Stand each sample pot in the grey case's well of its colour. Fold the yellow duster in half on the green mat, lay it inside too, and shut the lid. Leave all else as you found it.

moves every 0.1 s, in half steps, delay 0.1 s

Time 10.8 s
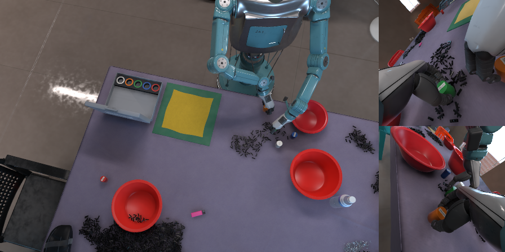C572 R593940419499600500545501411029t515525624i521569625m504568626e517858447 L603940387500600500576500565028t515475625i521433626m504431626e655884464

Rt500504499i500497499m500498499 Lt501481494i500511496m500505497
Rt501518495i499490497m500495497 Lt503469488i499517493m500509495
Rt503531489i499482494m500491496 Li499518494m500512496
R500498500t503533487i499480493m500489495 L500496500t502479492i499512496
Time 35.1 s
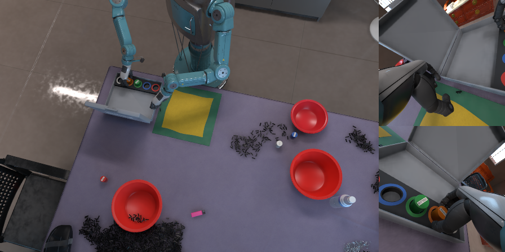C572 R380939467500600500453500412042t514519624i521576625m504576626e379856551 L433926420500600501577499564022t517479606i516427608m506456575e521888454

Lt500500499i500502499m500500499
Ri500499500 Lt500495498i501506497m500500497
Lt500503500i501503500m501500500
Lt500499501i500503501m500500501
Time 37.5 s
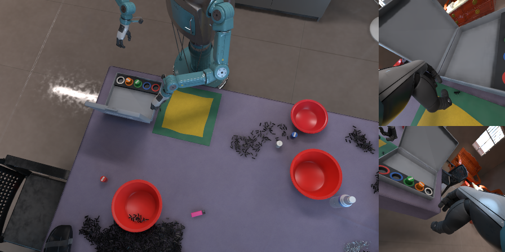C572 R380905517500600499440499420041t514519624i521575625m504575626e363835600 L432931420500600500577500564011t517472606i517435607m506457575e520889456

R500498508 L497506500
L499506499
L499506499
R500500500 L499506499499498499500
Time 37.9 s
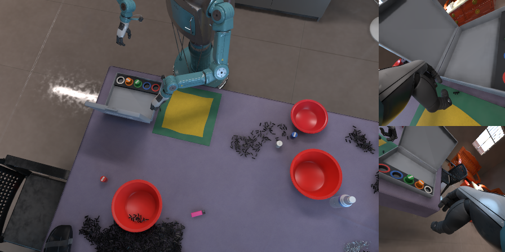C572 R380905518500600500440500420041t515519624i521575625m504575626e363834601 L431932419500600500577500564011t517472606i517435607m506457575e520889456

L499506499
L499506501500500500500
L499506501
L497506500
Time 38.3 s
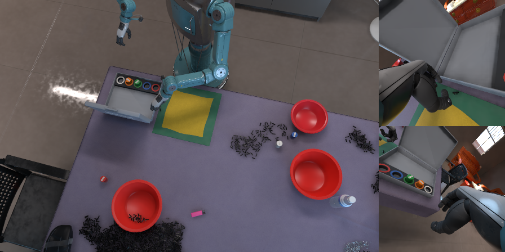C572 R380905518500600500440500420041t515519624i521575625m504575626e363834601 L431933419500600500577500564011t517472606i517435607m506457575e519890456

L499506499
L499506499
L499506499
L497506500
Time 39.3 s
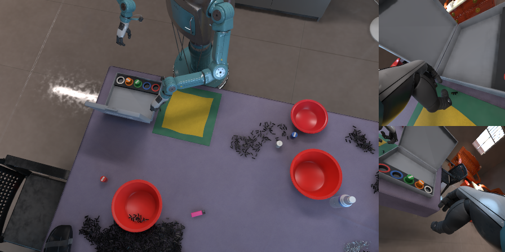C572 R380905518500600500440500420041t515519624i521575625m504575626e363834601 L430935419500600500577500564011t517472606i517435607m506457575e518890457

hold
L501506499503496503500
L503512500505492506500
L503516500507490507500
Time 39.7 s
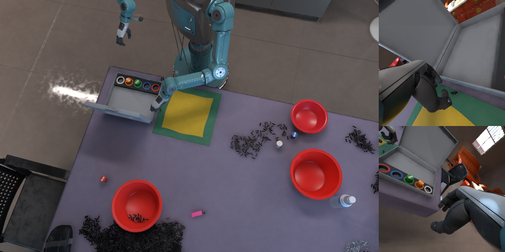C572 R380905518500600500440500420041t515519624i521575625m504575626e363834601 L430937419498600502575500567011t517472606i517435607m506457575e519891458

L504518499507490507500
L503516497507490507500
L503516497508490509500
L503520500508490509500
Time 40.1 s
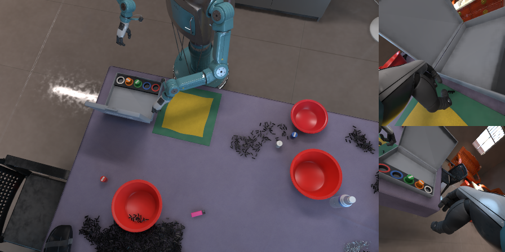C572 R380905518500600500440500420041t514519624i521575625m504575626e363834601 L431940419492599507569501572011t517472606i517435607m506457575e520892459

L503522500507492507500
L501520499505494506500
L500520500504496504500
L499522501501496501500
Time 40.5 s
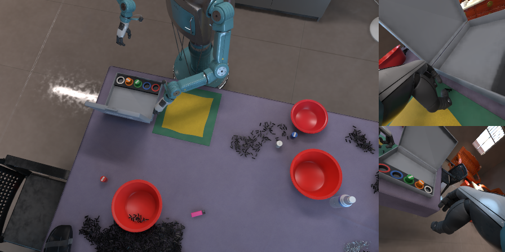C572 R380905518500600500440500420041t514519624i521575625m504575626e363834601 L431945419487599511566500575011t517472606i517435607m506457575e520894461

L497522500
L497520500500500500500
L497516500
L499512501
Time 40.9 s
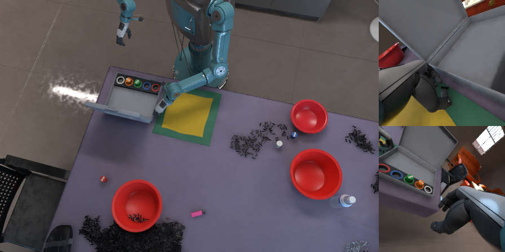C572 R380905518500600500440500420041t514519624i521575625m504575626e363834601 L430949419487598511565500576011t517472606i517435607m506457575e519895462

hold
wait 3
L501502499
hold
L500504500
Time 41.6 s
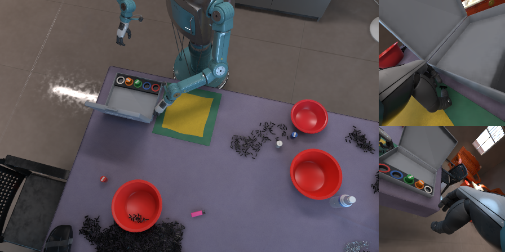C572 R380905518500600500440500420041t515519624i521575625m504575626e363834601 L430950419487598511565500576011t517472606i517435607m506457575e519895463

hold
L500504500
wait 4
L500502500t500495500i500505500
hold
hold
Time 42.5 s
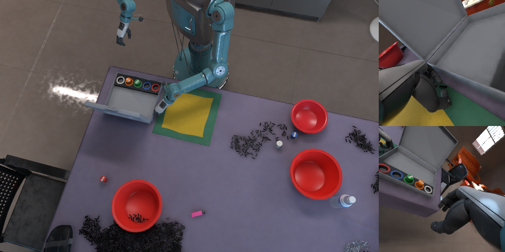C572 R380905518500600500440500420041t515519624i521575625m504575626e363834601 L430950419487598511565500576007t517469606i518438608m506457575e519895463

Li500505500
Lt500498500
Lt500498500i500505500
Lt500497500i501505500
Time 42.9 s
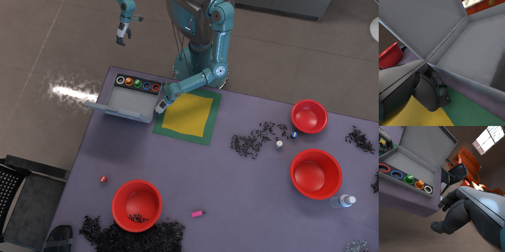C572 R380905518500600500440500420041t514519624i521575625m504575626e363834601 L430950419487598511565500576002t518467606i518442608m506457575e519895463

Lt500497500i501505500
Lt500497500i501505500
Lt500497500i500505499
Lt500496500i500505499
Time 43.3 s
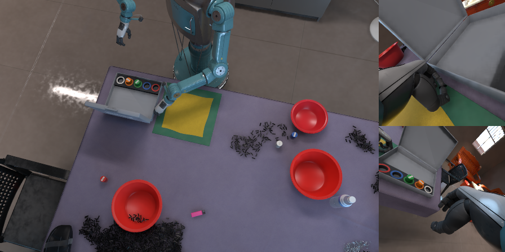C572 R380905518500600500440500420041t515519624i521575625m504575626e363834601 L430950419487598511565500576000t518464606i519447608m506457575e519895463

Li500505499
Lt500495500i501504499
Lt500499499i500501499
Lt501496498i501503498m500500498
L500504500t501495497i501504497m500500497
L500502500i501504498m500500497
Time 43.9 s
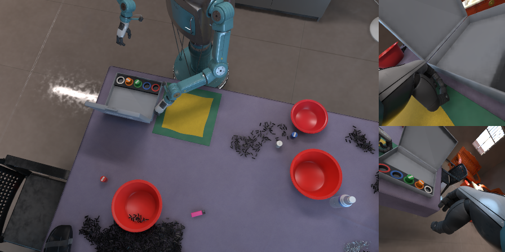C572 R380905518500600500440500420041t515519624i521575625m504575626e363834601 L430950419487598511565500576000t518464607i520450607m506457574e519895463

Lm500500497
Lm500500497
Lm500500497
Lm500500497
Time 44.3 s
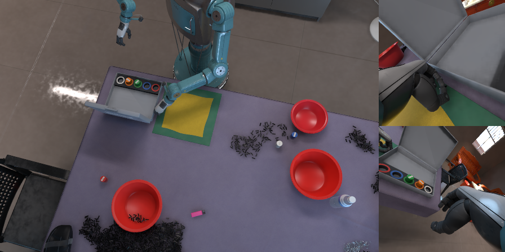C572 R380905518500600500440500420041t515519624i521575625m504575626e363834601 L430950419487598511565500576000t518464607i520451607m506457569e519895463

Lm500500497
Lm500500497
hold
Lm500499498
Li500503499
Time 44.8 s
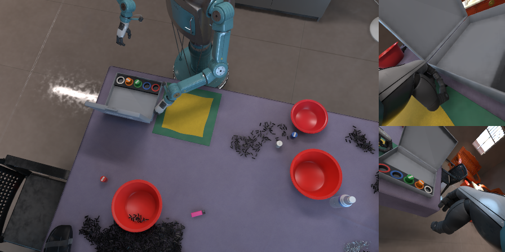C572 R380905518500600500440500420041t515519624i521575625m504575626e363834601 L430949419487598511565501576000t518461606i520451607m506456565e519895463

hold
hold
hold
L500502500
hold
hold
Lt500496499
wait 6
L501494499
L503488500
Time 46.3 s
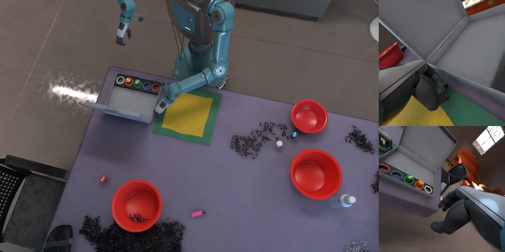C572 R380905518500600500440500420041t514519624i521575625m504575626e363834601 L430949419487598511565500576000t517461606i520451607m506456564e519895462

L503482500
L501480499t501496498
L501480499
L501480499
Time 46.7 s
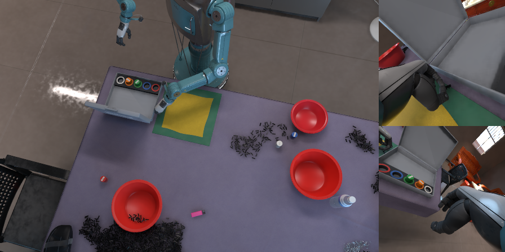C572 R380905518500600500440500420041t515519624i521575625m504575626e363834601 L431946419487598511565500576000t517461606i520451607m506456564e520894462

L501482499
L501482499t501498499i500500499
Lm500500502
L500496500i500500499
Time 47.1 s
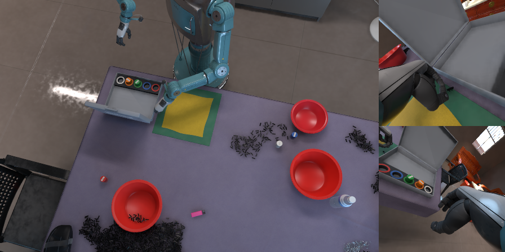C572 R380905518500600500440500420041t515519624i521575625m504575626e363834601 L431942419487598511565500576000t517461606i519450607m506456564e521894461

Lm500501503
hold
hold
L499502501500498497500t500500499i500500499m500500501
L499502501499496496500t500504500i499494500m500500502
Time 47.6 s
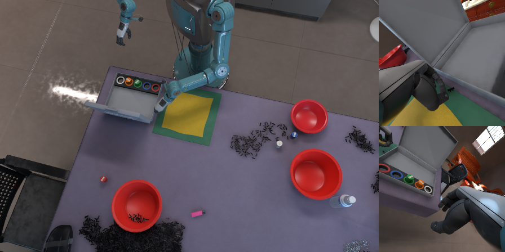C572 R380905518500600500440500420041t514519624i521575625m504575626e363834601 L431942419487599511565500576000t517461606i519449607m506457567e520894461

L499502501499494496500t500508501i499488501m500501504
L499504501499494496500t500509502i498487501m500502504
L499504501499494496500m500501503
L499502501499494496500t500503500m500500502
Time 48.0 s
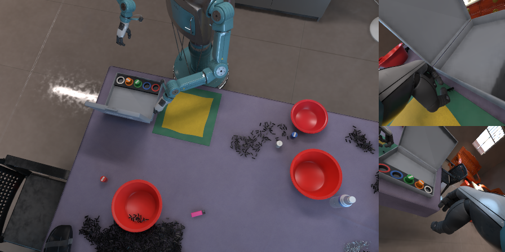C572 R380905518500600500440500420041t514519624i521575625m504575626e363834601 L431942419490599510562499578006t517469607i518437608m506458572e519894462

L499502501497494494500i500499500m500498502
L499502501497494494500i500501500
L499504501499494496500
L499504501499494496500
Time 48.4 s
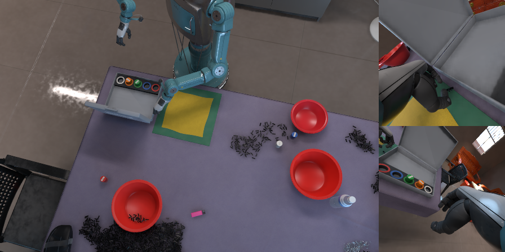C572 R380905518500600500440500420041t515519624i521575625m504575626e363834601 L431943419493599508558498581010t517471607i518435608m506457574e516895463

L497502500499494496500
L497502500499494496500
L500504500499494496500
L499504501497494494500
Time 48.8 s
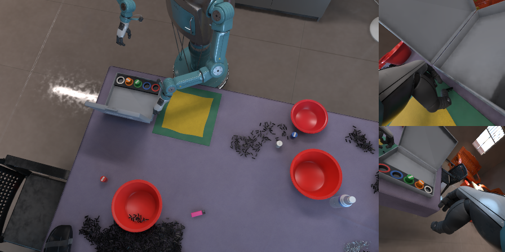C572 R380905518500600500440500420041t515519624i521575625m504575626e363834601 L430944419496600507555497584010t517471607i518436608m506456574e514895463

L499502501497496494500
L499502501499496496500
L499502501499494496500
L499504501499494496500
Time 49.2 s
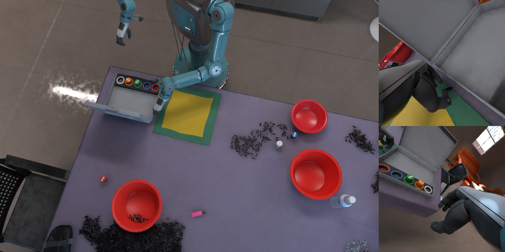C572 R380905518500600500440500420041t515519624i521575625m504575626e363834601 L430944419499600505551496586010t517471607i518436608m506456574e512895464

L499506501499494496500
L499508501499494496500
L497512500499496496500
L499516499
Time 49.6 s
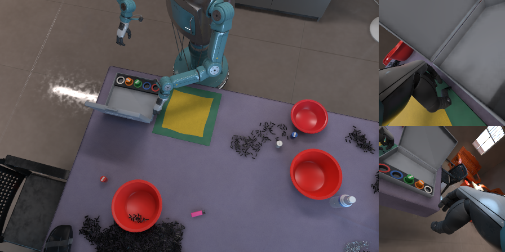C572 R380905518500600500440500420041t515519624i521575625m504575626e363834601 L430946420502600505547495588010t517471607i518436608m506456574e510895465

L500516500
L499516501
L499510501
hold
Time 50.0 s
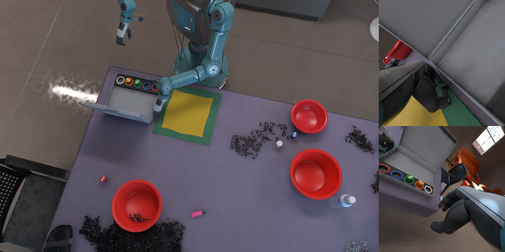C572 R380905518500600500440500420041t515519624i521575625m504575626e363834601 L430949420503600504547495588010t517471607i518436608m506456574e509895465

hold
hold
L500502500
L500504500
L500504500
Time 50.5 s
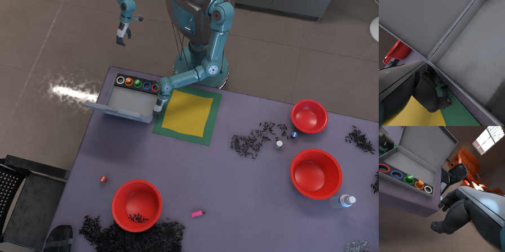C572 R380905518500600500440500420041t515519624i521575625m504575626e363834601 L430949420503600504547495588010t517471607i518436608m506456574e509895466

L500504500
L500504500
L500506500
hold
L501504501
Li500499501
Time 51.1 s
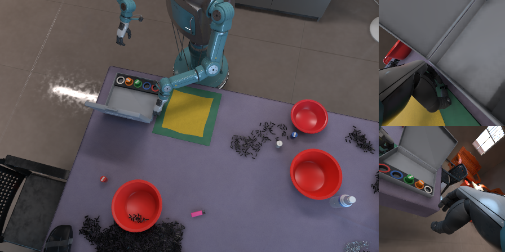C572 R380905518500600500440500420041t515519624i521575625m504575626e363834601 L430950420502600504547495588009t517471607i518436607m506456574e509895466

hold
Li500499501
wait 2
Lt500495500i500504501
hold
Li500505500
Li501505500
Lt501498500i501505500
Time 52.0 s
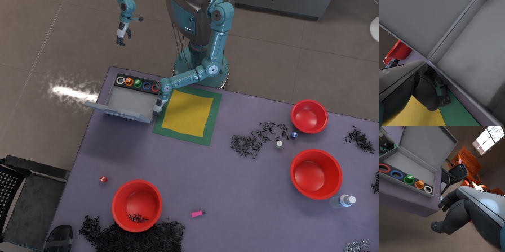C572 R380905518500600500440500420041t514519624i521575625m504575626e363834601 L430950419502600504547495588003t517466607i518439608m506456574e509895466

Lt500498500i500505500
Lt500498500i500505500
Lt500498500i501505500
Lt500497500i501505500
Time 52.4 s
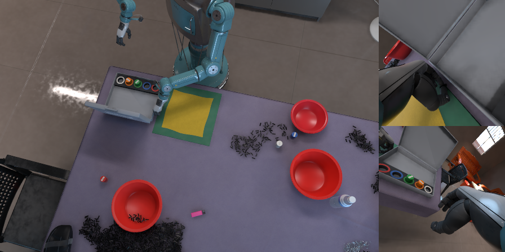C572 R380905518500600500440500420041t515519624i521575625m504575626e363834601 L430950419502600504547495588000t518464607i519444608m506456574e509895466

Li501505499
Lt500496499i500505499
Lt500495499i500505499
hold
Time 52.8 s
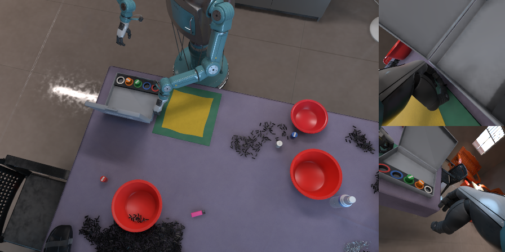C572 R380905518500600500440500420041t514519624i521575625m504575626e363834601 L430950420502600504547495588000t517462607i519448608m506456574e509895466

Lt500497498i500502499
Lt501495497i501504498m500500497
hold
Lm500500497
Lm500500497
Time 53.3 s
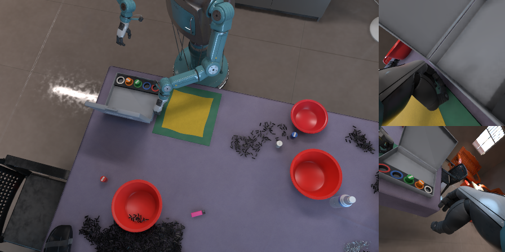C572 R380905518500600500440500420041t515519624i521575625m504575626e363834601 L430950420502600504547495588000t517462607i520449607m506456571e509895466

Lm500500497
Lm500500497
Lm500500497
L501508501m500500497
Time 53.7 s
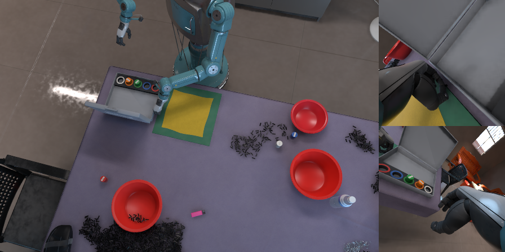C572 R380905518500600500440500420041t515519624i521575625m504575626e363834601 L430949420502600504547495588000t517460606i520450607m507456567e509895466

hold
Lm500499498
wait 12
L501496499
L503490500
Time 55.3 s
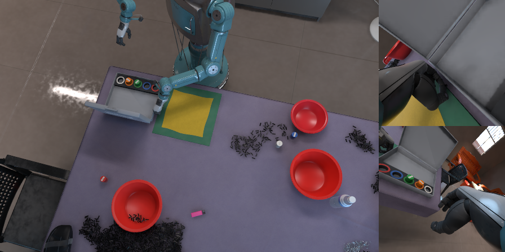C572 R380905518500600500440500420041t515519624i521575625m504575626e363834601 L430949420502600504547495588000t517460606i520450607m507455564e509895466

L503486500
L503484500t501496498
L501482499
L500480500
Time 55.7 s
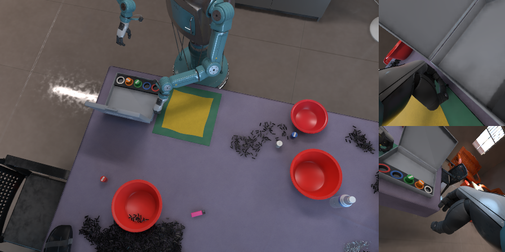C572 R380905518500600500440500420041t515519624i521575625m504575626e363834601 L430946420503600504547495588000t517460606i520450607m507455564e510895465

L500480500
L501482499
L501490499t501498499i500501499m500500501
Lm500501502
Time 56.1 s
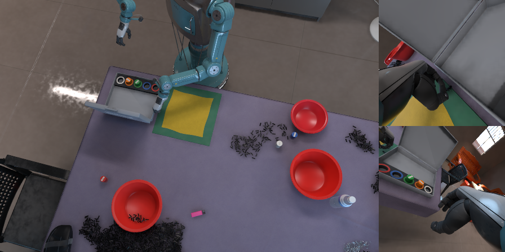C572 R380905518500600500440500420041t515519624i521575625m504575626e363834601 L431942420502600504547495588000t517460606i520450607m507455564e510895464

Lm500501503
hold
Li500501499
Lm500500501
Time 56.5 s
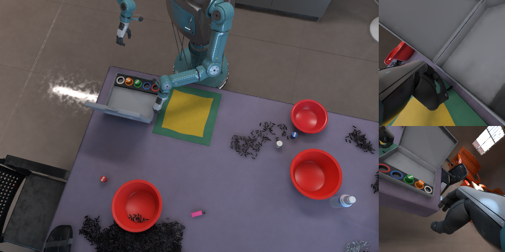C572 R380905518500600500440500420041t515519624i521575625m504575626e363834601 L431942420503600504547495588000t517460606i519449607m507456568e510895464

Lt500499499
L500504500t500502500i500498500m500500502
L499510499499500501500t500507501i499491501m500500504
L499514499499502501500t500510501i498488501m500500505
L500514500499502501500i498489500m500500505
L499514501t500504500i499494500m500500502
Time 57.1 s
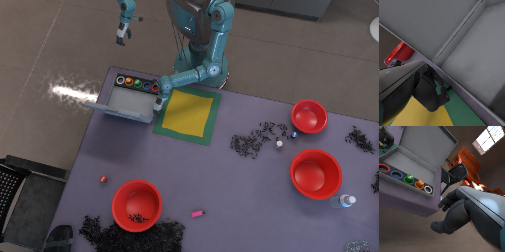C572 R380905518500600500440500420041t515519624i521575625m504575626e363834601 L430944419502600504548496588005t517468607i518439608m507457572e510895465

L500514500499500501500m500500502
L500514500
L500516500
L500516500
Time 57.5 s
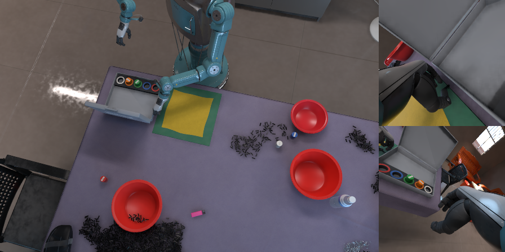C572 R380905518500600500440500420041t515519624i521575625m504575626e363834601 L430947419501600503548497588009t517470607i517435608m507457574e510896466

L500514500
hold
hold
L500502503
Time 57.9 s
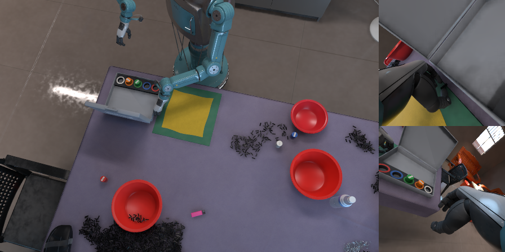C572 R380905518500600500440500420041t515519624i521575625m504575626e363834601 L430950419501600503548497588009t517470607i517435608m507457575e510896466

Li500501500
hold
L500502500
Lt500497500i500503500
Lt500495500i500504500
hold
Li500504500
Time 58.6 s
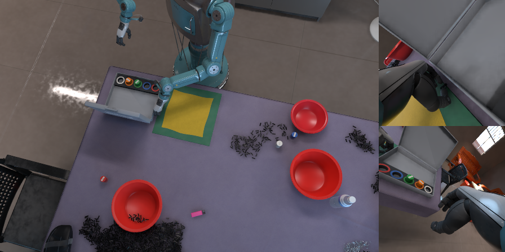C572 R380905518500600500440500420041t515519624i521575625m504575626e363834601 L430950419501600503548497588005t517467607i518438608m507457575e510896466

Li500504500
Lt500499499
Lt500498500i500503500
Lt500498500
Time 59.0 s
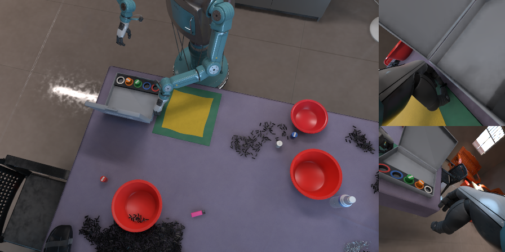C572 R380905518500600500440500420041t515519624i521575625m504575626e363834601 L430950419501600503548497588000t517464607i518442608m507457575e510896466

Lt501498498i501504498m500500499
Lt501492495i502510495m500500497
Lt502488492i503513492
Lt501490494i502510494m500500497
L500500500t500503503i499495504m499500502
